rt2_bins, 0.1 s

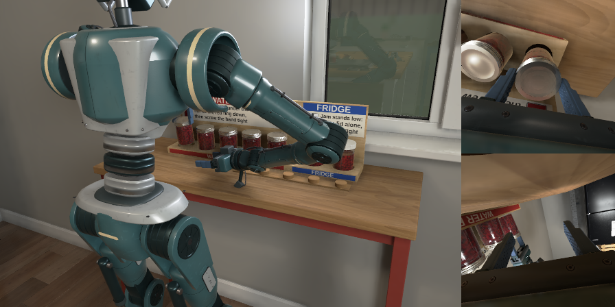R 342 2 58, 15 97 -18, -99 15 0, 82. L 513 217 132, 12 -1 -99, -1 100 -1, 70. Base. Camera -659 -641 531, 82 45 -36, 47 -88 -5

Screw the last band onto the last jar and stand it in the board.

0 128 128 128 128 128 128 66 128 128 126 128 128 128 113 128 128 128
